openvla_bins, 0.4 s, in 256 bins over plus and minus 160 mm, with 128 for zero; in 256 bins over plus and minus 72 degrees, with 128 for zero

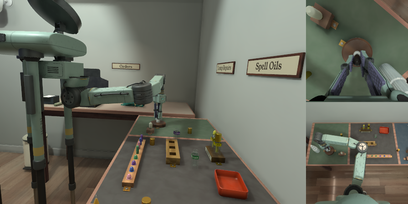R 36 91 1247, -4 98 17, -47 -17 87, 18. Base. Camera 372, 4 -98 -17

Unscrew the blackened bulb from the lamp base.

127 128 128 130 79 119 17 128 128 128
